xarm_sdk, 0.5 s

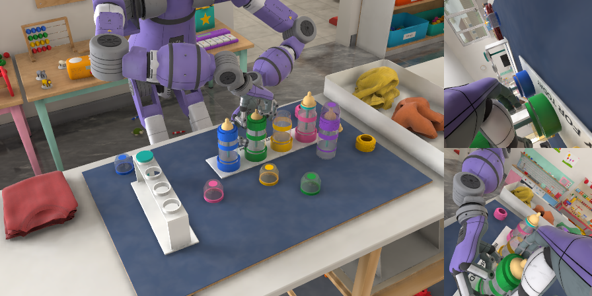R 462 64 146, 0 0 -100, -3 100 0, 69, tips 14 5 125, 24 88 126, 6 88 126, -10 40 66. L 452 63 73, 96 0 -28, 0 100 1, 51, tips 15 -13 124, 23 -79 125, 6 -79 125, -10 -43 56. Base. Camera 1401 -518 841, -73 36 -58, 47 88 -4
right.set_servo_cartesian([462.3, 64.2, 146.0, -179.8, 0.2, -178.3])
right.set_gripper_position(607)
right.move_thumb(14.5, 4.8, 124.6)
right.move_index(23.8, 88.3, 125.8)
right.move_middle(5.7, 88.4, 125.7)
right.move_ring(-9.8, 39.8, 65.6)
left.set_servo_cartesian([452.5, 63.1, 73.4, 178.8, 73.9, 178.9])
left.set_gripper_position(451)
left.move_thumb(15.4, -13.5, 124.1)
left.move_index(23.3, -79.4, 125.2)
left.move_middle(6.2, -79.5, 125.2)
left.move_ring(-9.9, -42.6, 56.1)
base.move(0.0, 0.0, 0.0)

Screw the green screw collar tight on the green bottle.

right.set_servo_cartesian([461.3, 63.8, 144.9, -179.6, 0.1, -124.2])
right.set_gripper_position(606)
right.move_thumb(14.5, 4.6, 124.6)
right.move_index(23.8, 88.5, 125.8)
right.move_middle(5.7, 88.5, 125.8)
right.move_ring(-9.8, 39.9, 65.5)
left.set_servo_cartesian([452.6, 63.0, 73.2, 179.1, 73.9, 179.2])
left.set_gripper_position(319)
left.move_thumb(18.2, -40.4, 118.3)
left.move_index(22.3, -66.1, 123.2)
left.move_middle(5.6, -66.2, 121.9)
left.move_ring(-9.8, -41.9, 56.7)
